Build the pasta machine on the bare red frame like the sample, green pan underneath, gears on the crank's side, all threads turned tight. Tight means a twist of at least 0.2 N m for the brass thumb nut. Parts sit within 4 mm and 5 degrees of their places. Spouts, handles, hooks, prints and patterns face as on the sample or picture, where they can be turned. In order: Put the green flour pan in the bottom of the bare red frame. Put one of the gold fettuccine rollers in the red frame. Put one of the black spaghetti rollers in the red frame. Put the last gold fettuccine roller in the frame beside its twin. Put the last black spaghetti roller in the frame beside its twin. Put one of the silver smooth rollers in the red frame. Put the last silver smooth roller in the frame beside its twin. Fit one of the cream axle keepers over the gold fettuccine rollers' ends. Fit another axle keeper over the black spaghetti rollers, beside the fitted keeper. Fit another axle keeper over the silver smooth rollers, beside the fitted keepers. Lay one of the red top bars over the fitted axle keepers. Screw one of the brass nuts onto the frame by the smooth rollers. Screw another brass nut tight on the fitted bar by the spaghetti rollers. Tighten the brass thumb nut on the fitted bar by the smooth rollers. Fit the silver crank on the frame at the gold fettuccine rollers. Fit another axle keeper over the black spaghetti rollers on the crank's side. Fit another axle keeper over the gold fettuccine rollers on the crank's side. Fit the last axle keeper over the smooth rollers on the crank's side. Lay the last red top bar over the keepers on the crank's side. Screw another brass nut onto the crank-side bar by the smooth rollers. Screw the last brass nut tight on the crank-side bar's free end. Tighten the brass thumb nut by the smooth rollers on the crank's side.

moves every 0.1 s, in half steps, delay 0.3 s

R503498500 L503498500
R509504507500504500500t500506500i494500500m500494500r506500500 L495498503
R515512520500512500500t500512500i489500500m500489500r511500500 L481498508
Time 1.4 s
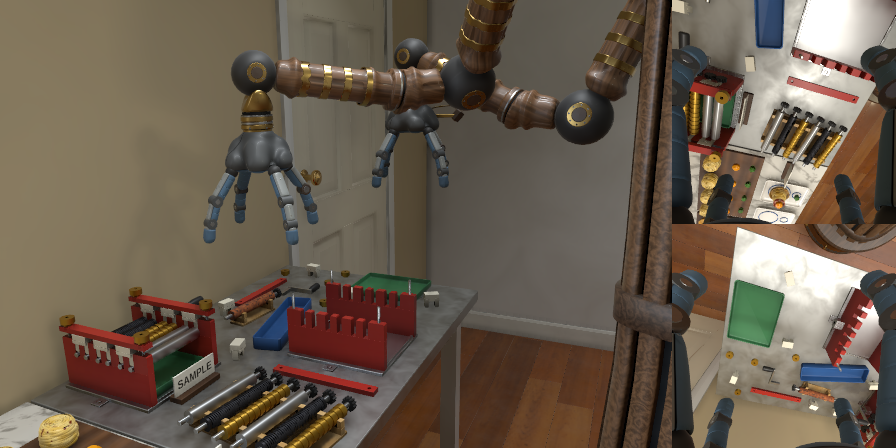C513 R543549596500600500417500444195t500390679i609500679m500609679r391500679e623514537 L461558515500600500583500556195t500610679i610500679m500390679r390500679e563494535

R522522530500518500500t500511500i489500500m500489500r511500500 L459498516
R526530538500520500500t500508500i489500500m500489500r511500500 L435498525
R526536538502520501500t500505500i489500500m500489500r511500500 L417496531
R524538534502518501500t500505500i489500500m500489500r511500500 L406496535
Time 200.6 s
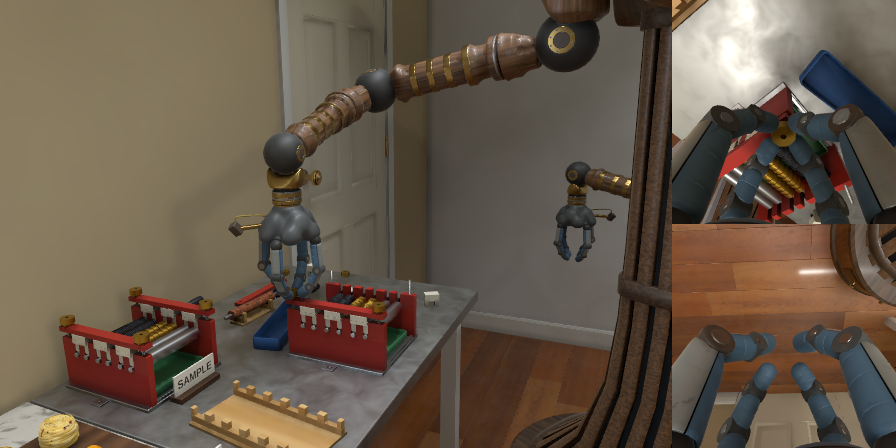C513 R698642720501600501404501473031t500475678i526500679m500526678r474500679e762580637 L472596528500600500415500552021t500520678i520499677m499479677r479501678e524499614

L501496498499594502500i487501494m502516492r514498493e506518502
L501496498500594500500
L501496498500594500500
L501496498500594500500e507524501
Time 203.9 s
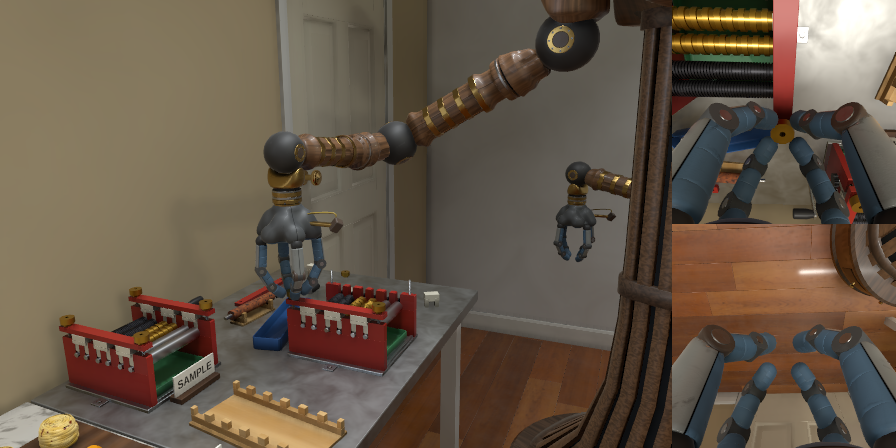C513 R698642720501600501404501473031t500475678i526500679m500526678r474500679e762580637 L472596528500600500550500413028t500524678i525501678m501476678r477500678e534528611

L503496500500404500500i502499500m499498500r498500501e487464510
L503496500500404500500r498500501
L503496500500404500500t500501501r498500501e488468506
L503498500501404498500t500501501
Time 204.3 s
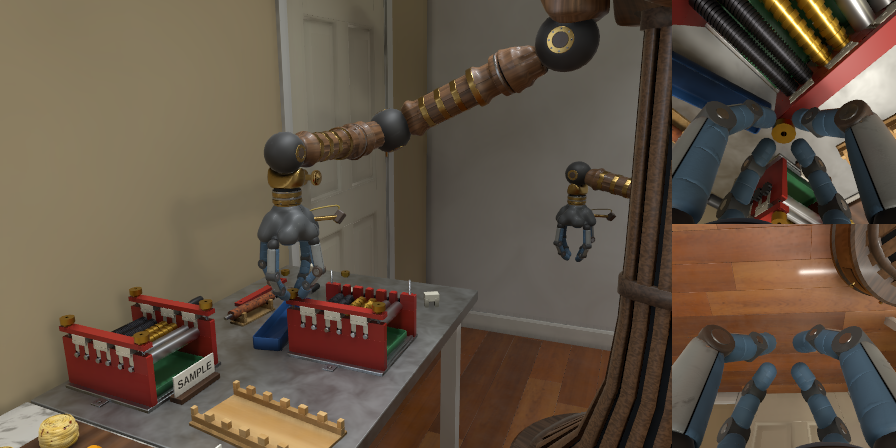C513 R698642720501600501404501473031t500475678i526500679m500526678r474500679e762580637 L472596528500600500596500471033t500527678i527500678m500474678r474500678e531520613

L503496500500406500500m500499501e489468504
L503498500498406499500
L503498500500404500500m500499500e490472503
L503496500500404500500
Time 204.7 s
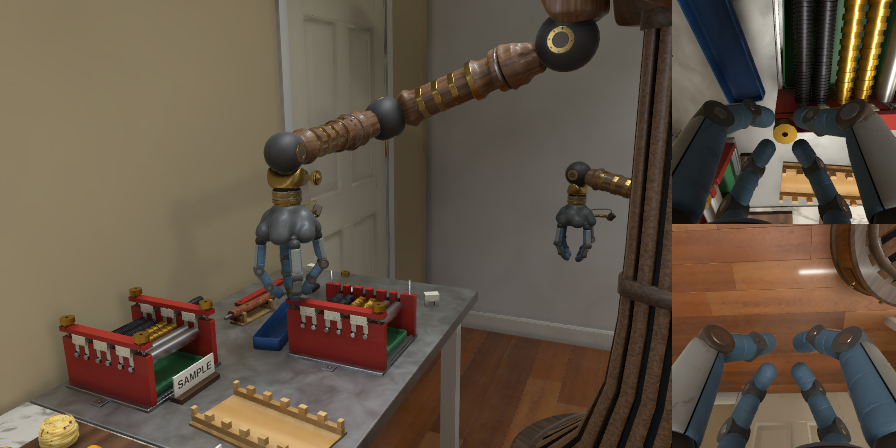C513 R698642720501600501404501473031t500475678i526500679m500526678r474500679e762580637 L472596528500600500590500543036t500528679i528500678m500472679r473500678e529513614

L503496500500404500500e492474501
L501498498500404500500
L503498500500404500500e493476502
L503496500500404500500
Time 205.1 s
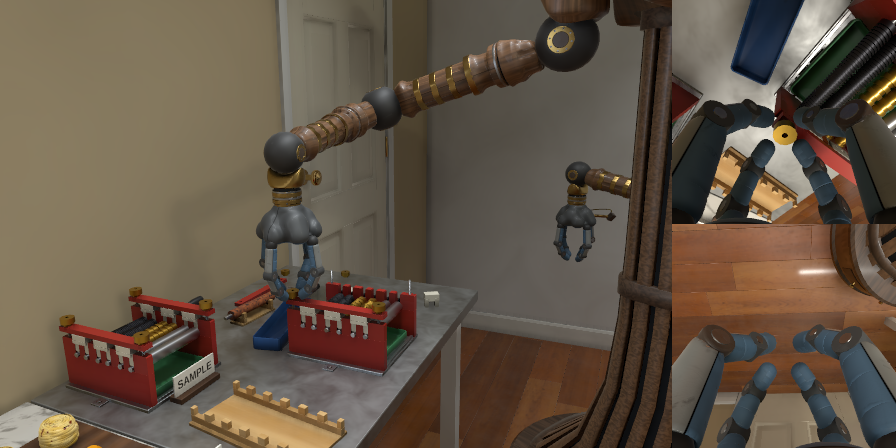C513 R698642720501600501404501473031t500475678i526500679m500526678r474500679e762580637 L472596528500600500538500593036t500528679i528500678m500472679r473500678e527507614

L503496500500404500500e493476499
L503498500500404500500
L503496500500406500500e496480502
L503498500500406500500
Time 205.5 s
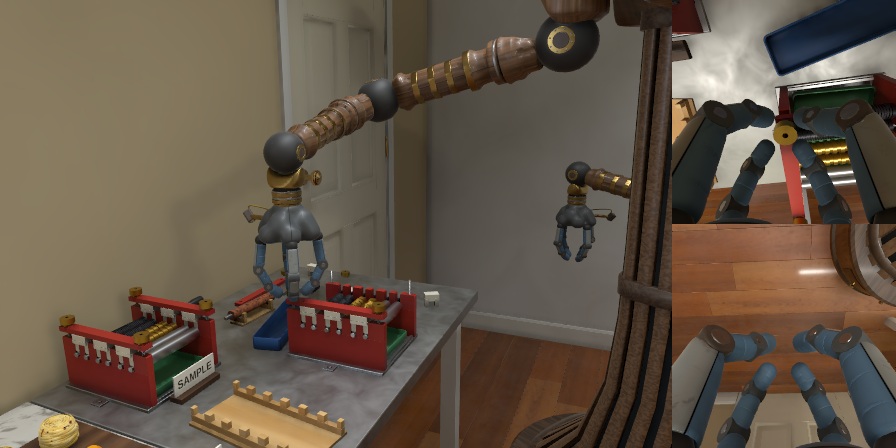C513 R698642720501600501404501473031t500475678i526500679m500526678r474500679e762580637 L472596528500600501465500594037t500528679i528500678m500472679r473500678e525502614

L503496500500404500500e494480498
L503498500500404500500
L503498500500404500500e496482499
L503496500498406499500
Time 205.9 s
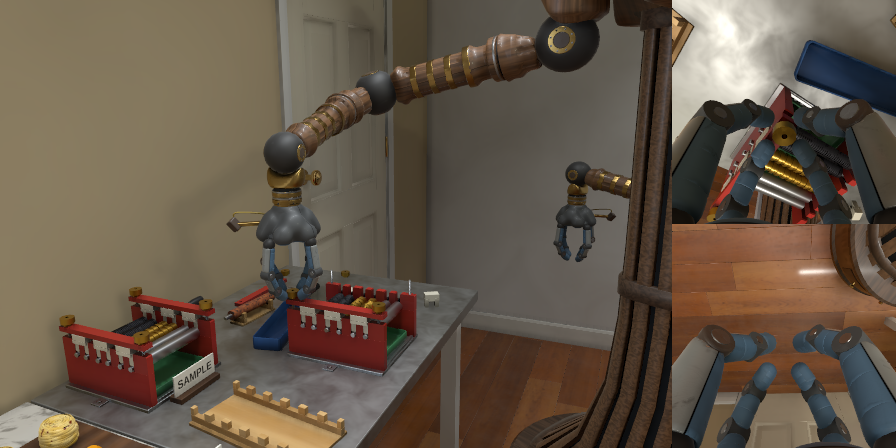C513 R698642720501600501404501473031t500475678i526500679m500526678r474500679e762580637 L472596528500600501411500546037t500528679i528500678m500472679r473500678e524497613

L503496500498406499500e495486496
L503498500500408500500e494476495
L501498498500408500500e492468494
L503498500500414500500e492464494
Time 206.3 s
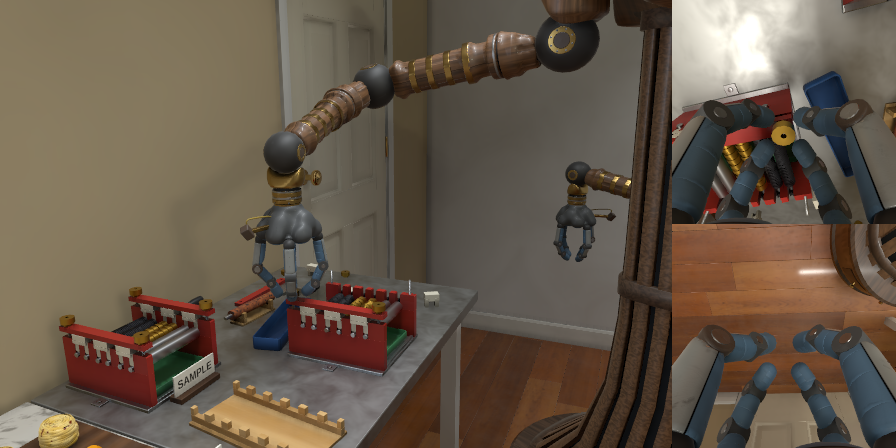C513 R698642720501600501404501473031t500475678i526500679m500526678r474500679e762580637 L472596528501600500403501475037t500528679i528500678m500472679r473500678e523494613

L503496500500444500500
L503496500
hold
hold
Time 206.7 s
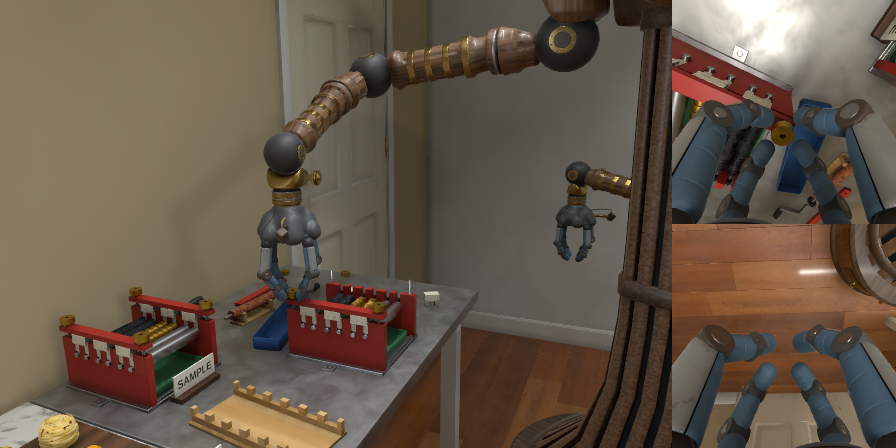C513 R698642720501600501404501473031t500475678i526500679m500526678r474500679e762580637 L472596528500600501434500425037t500528679i528500678m500472679r473500678e521487611

Lt500498500i499500500m500502500r501500500
L503496500500500500500t500492500i493500500m500507500r507500500
Lt500488500i489500500m500511500r511500500
L503498500500506500500t500489500i488500500m500512500r512500500e498494499
L503498500500540500500t500497500i495500500m500505500r505500500e502498504
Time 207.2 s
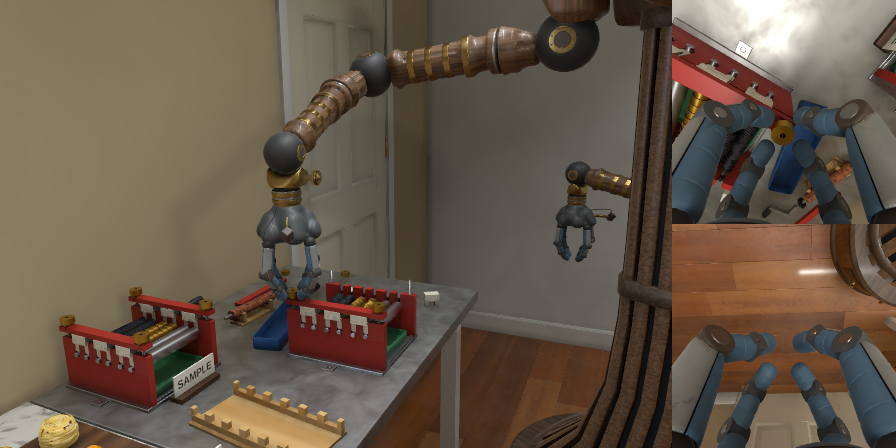C513 R698642720501600501404501473031t500475678i526500679m500526678r474500679e762580637 L472596528500600500434501425035t500527679i527500678m500472679r473500679e521487611

L503498500500576500500t500496497i496500497m500505497r504500497
L503502500500592500500t500491494i489500492m500512492r511500492e513548513
L503500500500594500500t500486492i483500489m501518489r517500489
L503498500502594501500i483500490m501519489r518500489
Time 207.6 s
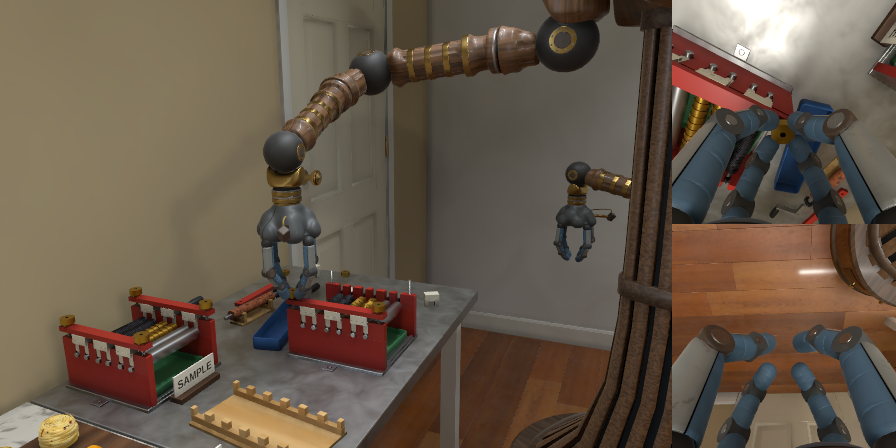C513 R699642720501600501404501473031t500475678i526500679m500526678r474500679e762580637 L472595528501600500420500440022t500520681i521500681m500478681r480500681e521488611

L503496500502594501500r517500491e506518505
L504496498502594501500i483501491
L504496498500594500500e505514504
L502496497499594502500
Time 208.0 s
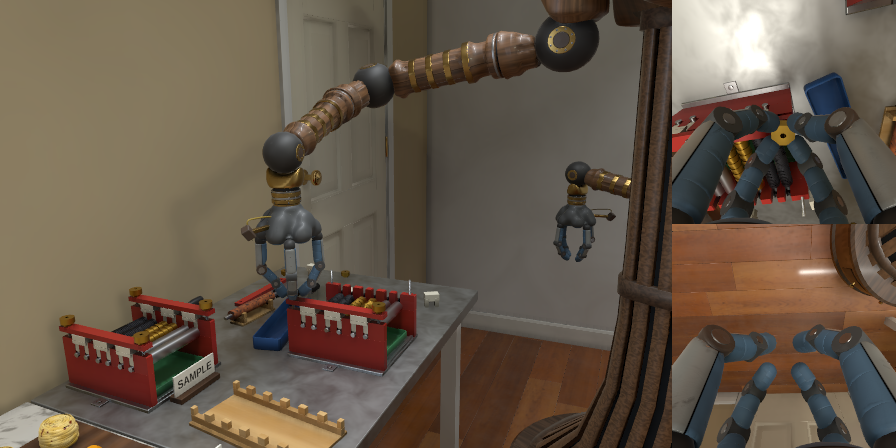C513 R698642720501600501404501473031t500475678i526500679m500526678r474500679e762580637 L472596528501600500400501508019t500518679i520500678m500479679r481500678e523496613

L502496497502594501500
L502496497500592500500e506518502
L501496498500592500500
L501496498500594500500e506518502
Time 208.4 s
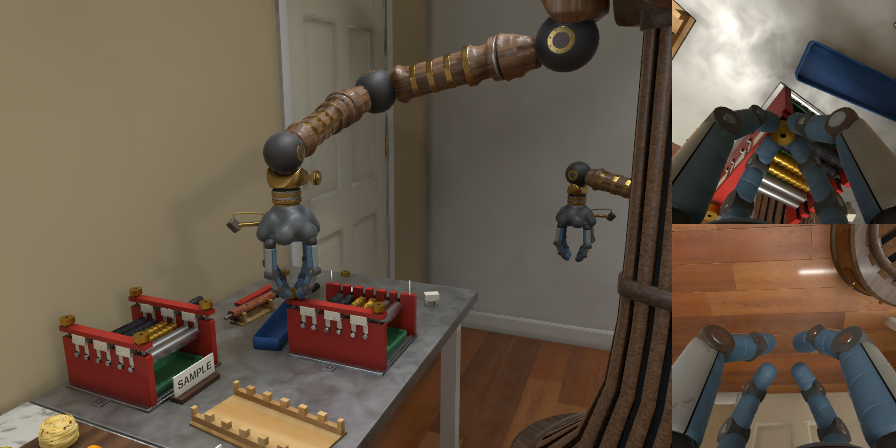C513 R698642720501600501404501474031t500475678i526500679m500526678r474500679e762580637 L472596528500600500430500572019t500518679i520500678m500479679r480500679e524500614

L501496498500594500500
L502496497502594501500e506520499
L502496497502594501500
L501496498499594502500e507522501
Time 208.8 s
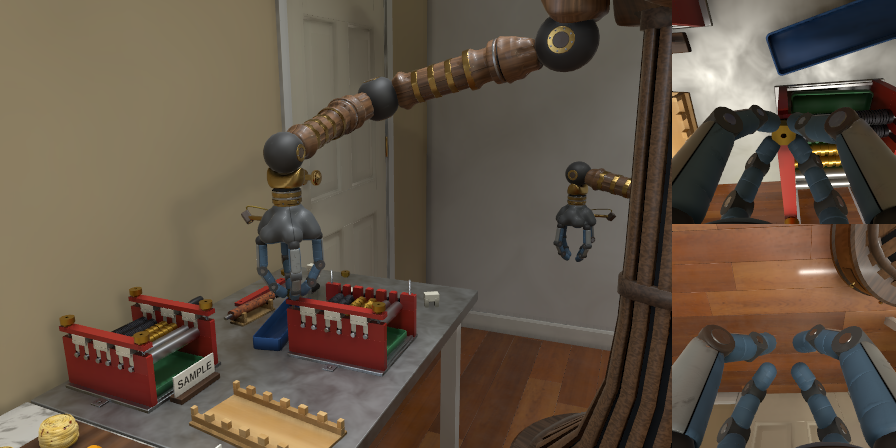C513 R698642720501600501404501473031t500475678i526500679m500526678r474500679e762580637 L472596528501600500495500600019t500519679i520500678m500480679r480500679e526504614

L501496498499594502500
L500496497500594500500
L500496497500594500500e507522498
L500496497502594501500i484500491m501517490r517499490
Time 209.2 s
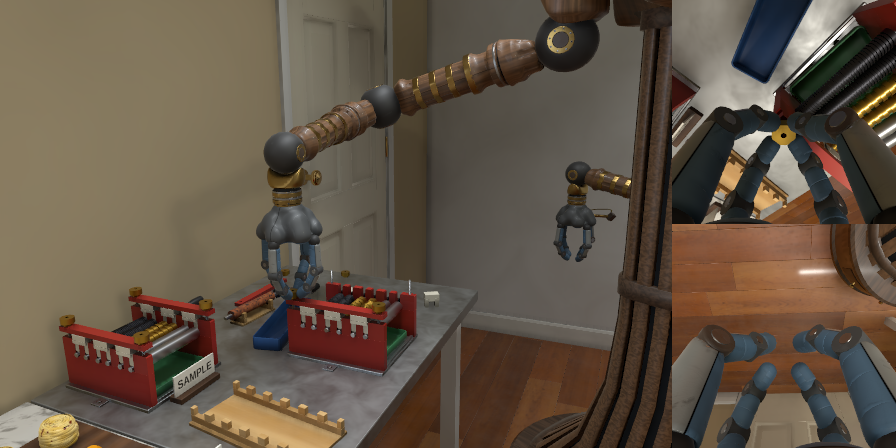C513 R698642720501600501404501473031t500475678i526500679m500526678r474500679e762580637 L473596528500600500562500578019t500519679i520501678m500480679r480500679e528509614

L501496498502596501500
L501496498500598500500e512530497
L500496500499598502500
L500496500500598503500e512530497
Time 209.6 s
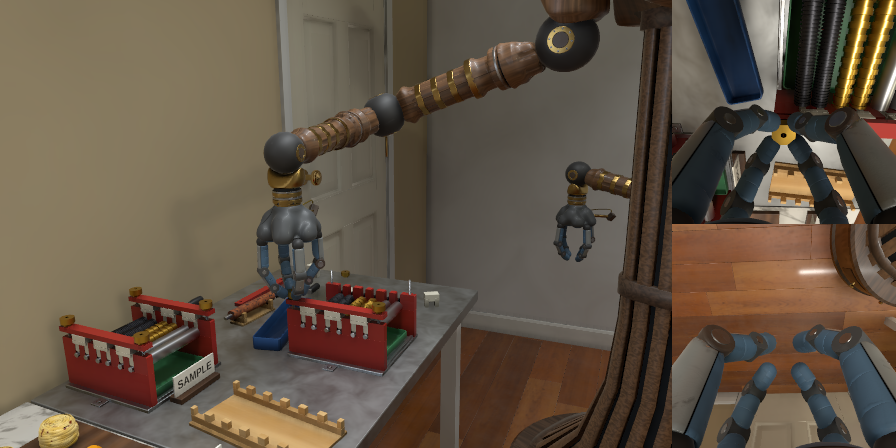C513 R698642720501600501404501473031t500475678i526500679m500526678r474500679e762580637 L473596528501600500599499517019t500519679i520501678m500480679r481500678e530516613

L500496500502598501500
L500496500500598500500e512534491
L500496500500598500500
L502496501502598501500e516534490
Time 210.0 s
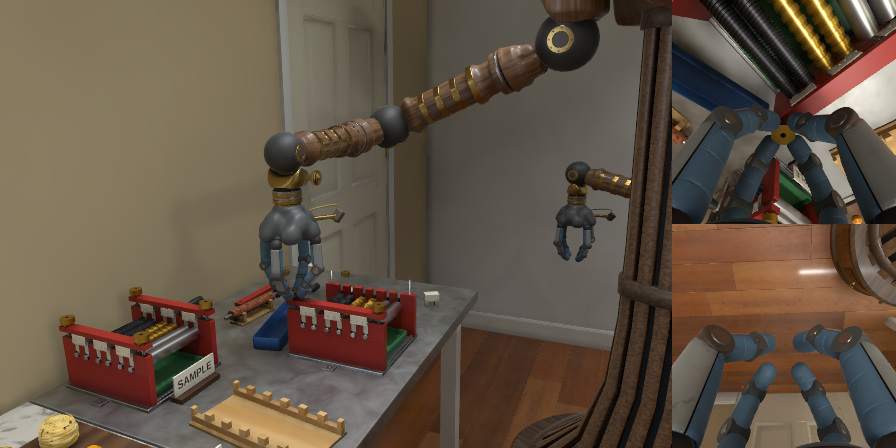C513 R698642720501600501404501473031t500475678i526500679m500526678r474500679e762580637 L472596528500600500583500445019t500519679i520501679m501480678r481500678e532523612

L503496500502598501500
L503496500502598501500e516534487
L503496500502582501500i483499491m499517491r516500492
L503496500502542501500
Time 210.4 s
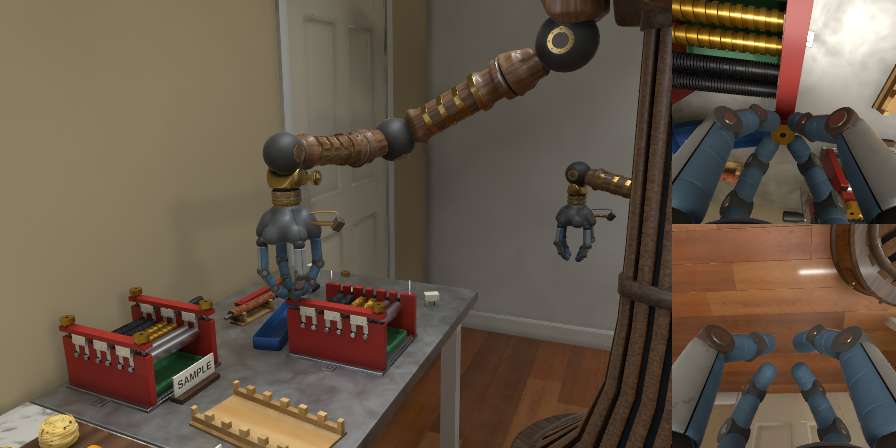C513 R698642720501600501404501473031t500475678i526500679m500526678r474500679e762580637 L472596528501600500523500403019t500519679i520501679m501480678r481500678e536531609

L503496500500512500500
hold
hold
hold
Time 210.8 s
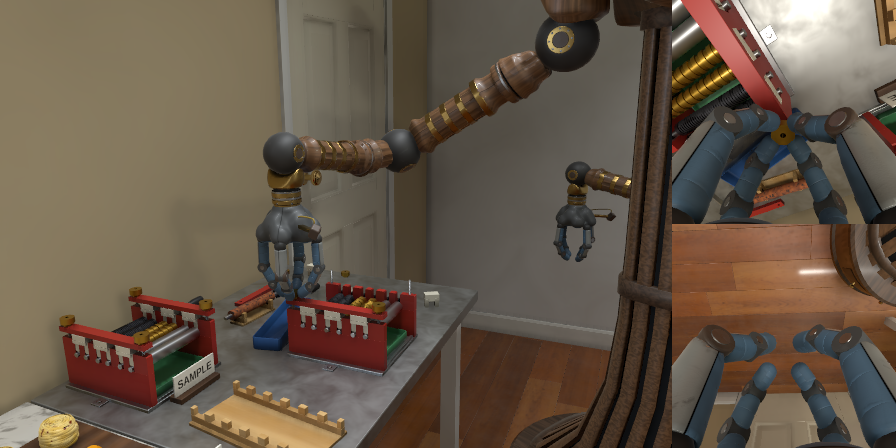C513 R698642720501600501404501473031t500475678i526500679m500526678r474500679e762580637 L472596528501600500476500403019t500519679i520500679m501479679r481500679e538535608

Lt500488493i485499492m499515492r514501492
L503496500502494501500t500495497i494500497m500506497r506500497
L503496500502458501500t500501500i501500500m500499500r499500500e491480511
L503496500500418500500t500501500i501500500r499500500
L503496500498402499500t500502500i501500500m499499500r498500500e485462519
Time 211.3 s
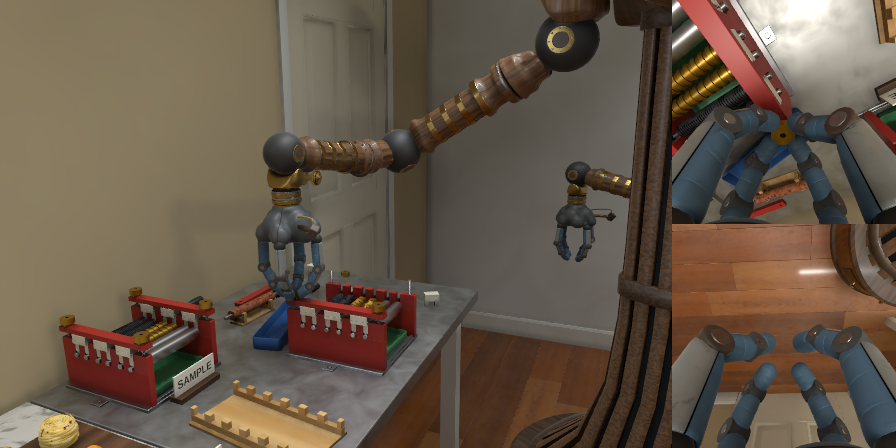C513 R698642720501600501404501473031t500475678i526500679m500526678r474500679e762580637 L472596528501600500476500403019t500519679i520500679m501479679r481500679e537535608

L503496500498400499500t500502500i502499500m499498500r498500500
L502496501500400500500t500505500i504499500m499496500r496501500e486462514
L503498500500402500500t500508499i508499499m500493500r493501500
L503498500500404500500t500506500i505499500m500495500e489464511
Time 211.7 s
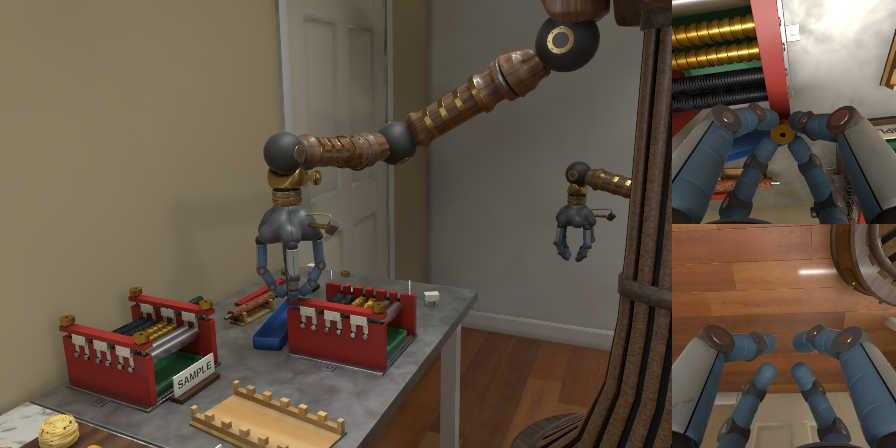C513 R698642720501600501404501473031t500475678i526500679m500526678r474500679e762580637 L472596528500600500536500407025t500522680i523501679m501477679r479499679e534527611

L503498500498406499500t500503500i502500500m500498500r496500500
L503496500498406499500e488466509
L503498500500404500500
L503496500500404500500e488468506
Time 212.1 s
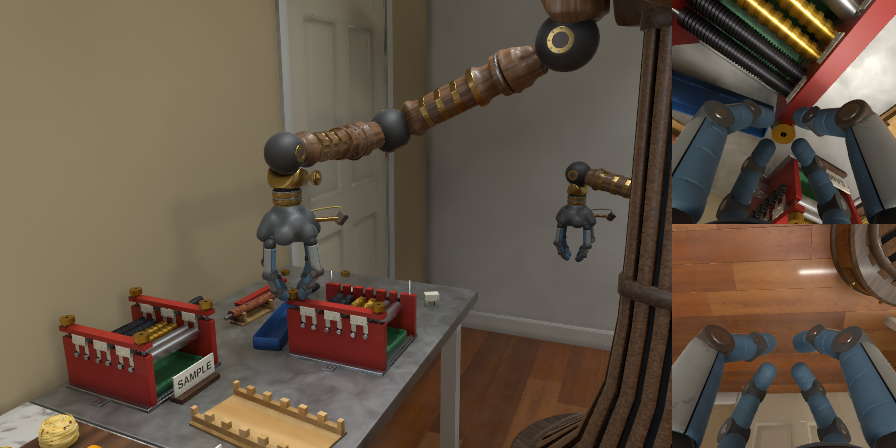C513 R698642720501600501404501473031t500475678i526500679m500526678r474500679e762580637 L472596528500600501590500456038t500529679i529500679m500472679r472500679e531519613

L503498500500404500500
L501496498500404500500e492472504
L504496498500404500500
L501496498498404499500e492472504
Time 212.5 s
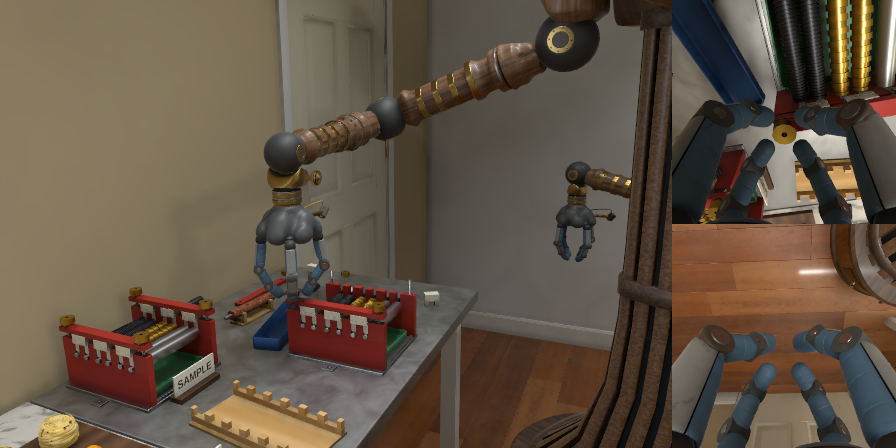C513 R698642720501600501404501473031t500475678i526500679m500526678r474500679e762580637 L472596528500600500596500528037t500529679i528500679m500472679r472500679e529513614

L503498500498404499500
L503496500500406500500e493474502
L503498500500406500500
L501496498499404502500e493476499
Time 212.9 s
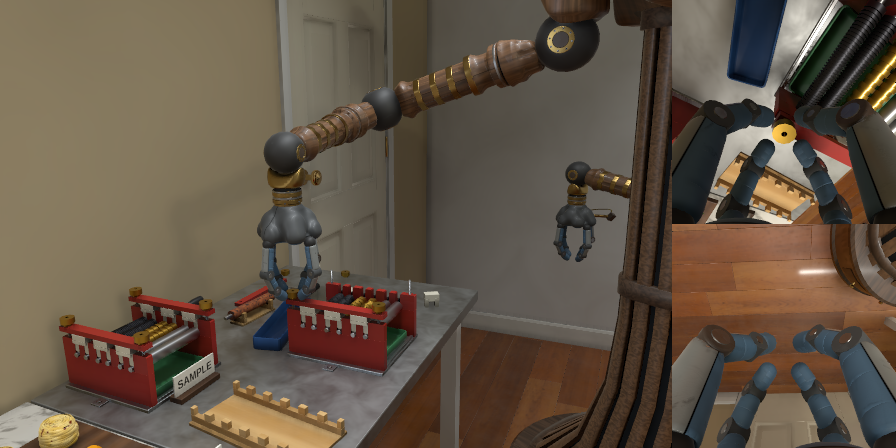C513 R698642720501600501404501473031t500475678i526500679m500526678r474500679e762580637 L472596528501600500552500586037t500529679i528500679m500472679r472500679e527507614

L503498500499404502500
L502496501500404500500e494478501
L504498501500404500500
L503498500500404500500e494480498
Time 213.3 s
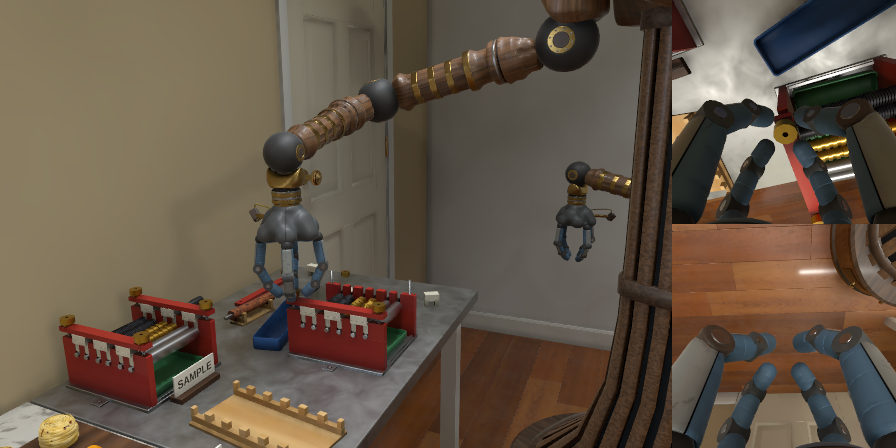C513 R698642720501600501404501473031t500475678i526500679m500526678r474500679e762580637 L472596528500600500481500598037t500529679i528500679m500472679r472500679e525501614

L503496500500406500500
L503496500500406500500e496482499
L503498500500404500500
L501496498498404499500e497484500
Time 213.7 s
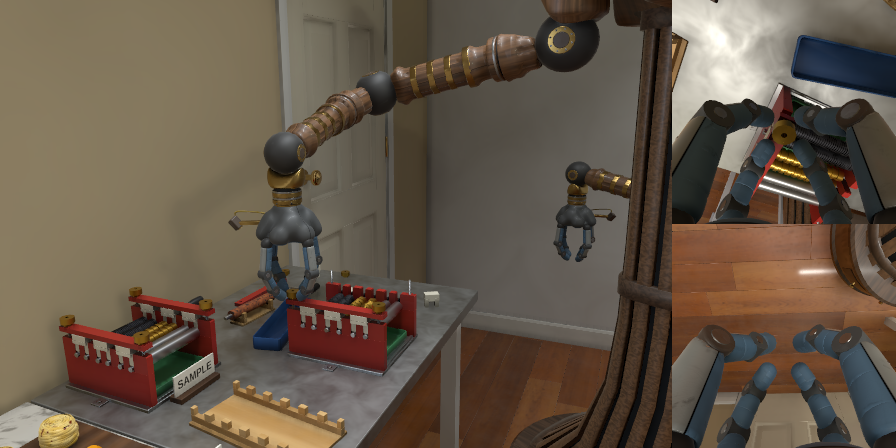C513 R698642720501600501404501473031t500475678i526500679m500526678r474500679e762580637 L472596528500600501420500560037t500529679i528500679m500472679r472500679e524497613

L503498500498404499500
L503498500499404502500e497484500
L503498500499406502500
L503496500500408500500
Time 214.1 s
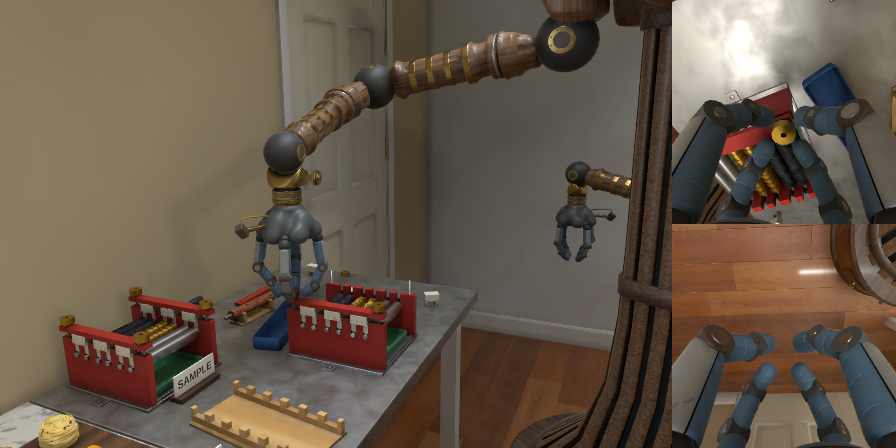C513 R698642720501600501404501473031t500475678i526500679m500526678r474500679e762580637 L472596528501600500400501490037t500529679i528500679m500472679r472500679e523494613

L503498500500434500500e498494499
L503498500500472500500
hold
hold
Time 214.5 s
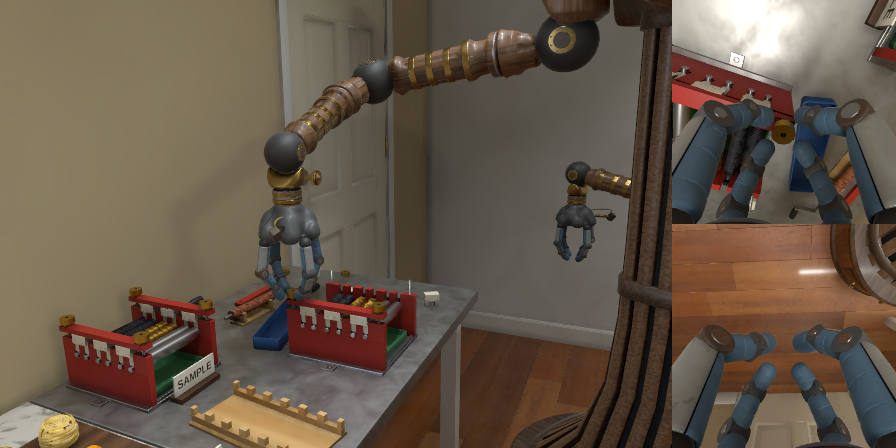C513 R698642720501600501404501473031t500475678i526500679m500526678r474500679e762580637 L472596528500600500430500429037t500529679i528500679m500472679r472500679e522491612

Lt500498500m500501500r501500500
L503496500500500500500t500493500i494500500m500507500r506500500
Lt500488500i488500500m500512500r512500500
Lt500488500i488500500m500512500r512500500
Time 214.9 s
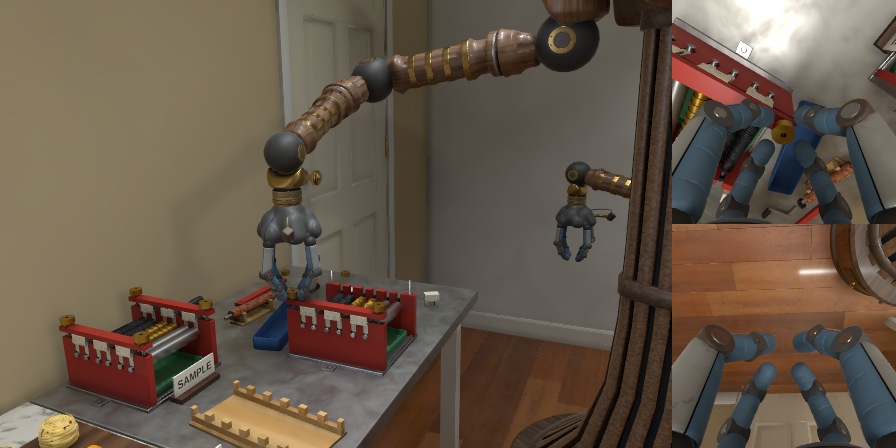C513 R698642720501600501404501473031t500475678i526500679m500526678r474500679e762580637 L472596528500600500435500424037t500529679i528500679m500472679r472500679e522491612

L501498498500506500500t500496498i496500498m500505498r504500498
L501498498500540500500t500494495i492500494m500510493r508500494e509540505
L503500500502576501500t500490492i486500490m500517489r514500490
L502498501502592501500t500489494i484500491m500519489r516500491
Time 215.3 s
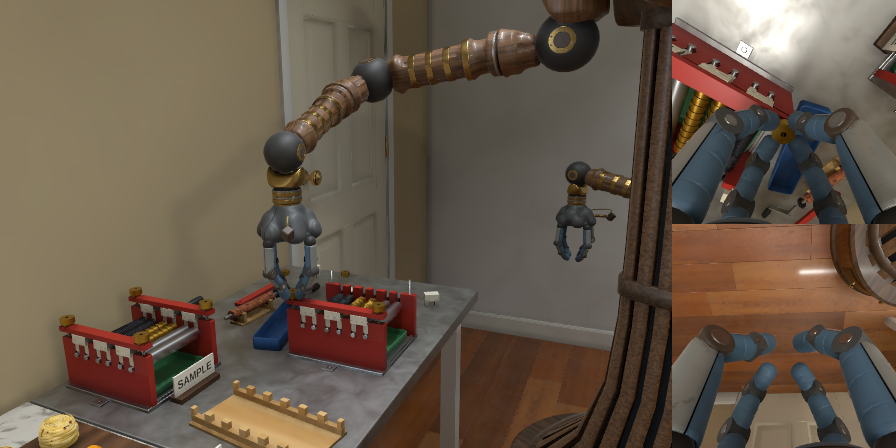C513 R698642720501600501404501473031t500475678i526500679m500526678r474500679e762580637 L472596528501600500430501428021t500520680i521500680m500479680r479500680e522491612

L501496498500594500500t500489494i485500492m500517490
L503496500500594500500e506518502
L503496500502594501500m501517490r515499492
L503496500502594501500e504516501
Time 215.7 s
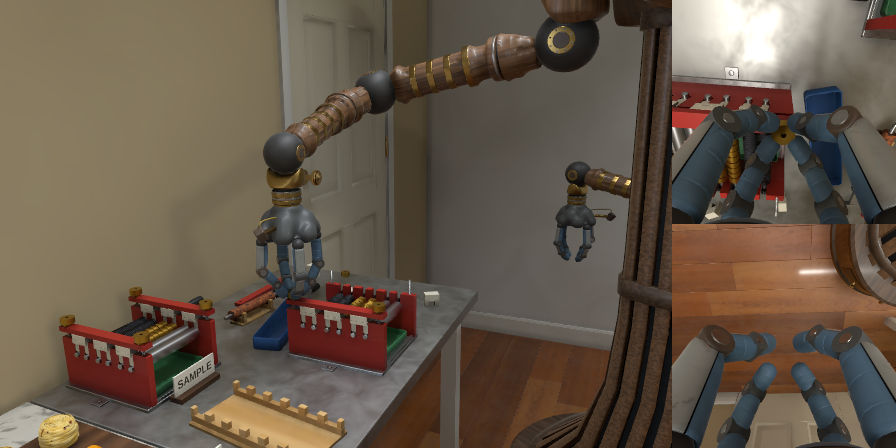C513 R698642720501600501404501473031t500475678i526500679m500526678r474500679e762580637 L472596528501600500402501480019t500519678i520500678m500480679r480500678e524500614

L503496500502594501500
L501496498502594501500
L501496498499594502500e508520503
L501496498499594502500
